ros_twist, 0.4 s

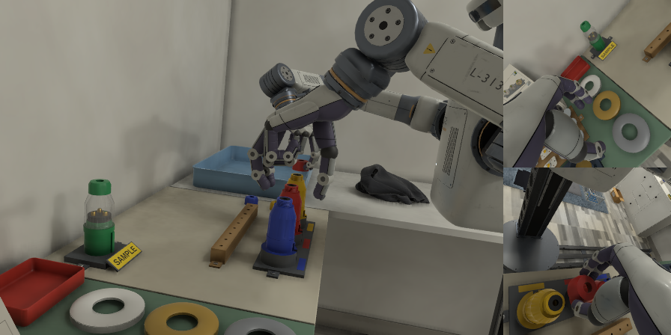R 440 -113 967, 0 0 -100, -78 62 0, 35, tips 16 22 124, 24 72 125, 6 73 125, -10 43 56, -22 41 51. L 416 386 1033, 0 0 -100, -97 26 0, 59, tips 15 -10 124, 24 -84 126, 6 -84 126, -10 -40 66, -21 -39 60. Camera 374 938 1171, 17 -96 -21, -98 -20 9

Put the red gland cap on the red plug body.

right_twist: {linear: {x: 0.021, y: 0.173, z: -0.014}, angular: {x: -0.01, y: -0.01, z: 0.84}}
right_gripper: {position: 0.021}
right_thumb: {thumb_x: 0.000, thumb_y: 0.000, thumb_z: 0.000}
right_index: {index_x: 0.000, index_y: 0.000, index_z: 0.000}
right_middle: {middle_x: 0.000, middle_y: 0.000, middle_z: 0.000}
right_ring: {ring_x: 0.000, ring_y: 0.000, ring_z: 0.000}
right_little: {little_x: 0.000, little_y: 0.000, little_z: 0.000}
left_twist: {linear: {x: 0.000, y: 0.000, z: 0.000}, angular: {x: 0.00, y: 0.00, z: 0.00}}
left_gripper: {position: 0.059}
left_thumb: {thumb_x: 0.000, thumb_y: 0.000, thumb_z: 0.000}
left_index: {index_x: 0.000, index_y: 0.000, index_z: 0.000}
left_middle: {middle_x: 0.000, middle_y: 0.000, middle_z: 0.000}
left_ring: {ring_x: 0.000, ring_y: 0.000, ring_z: 0.000}
left_little: {little_x: 0.000, little_y: 0.000, little_z: 0.000}
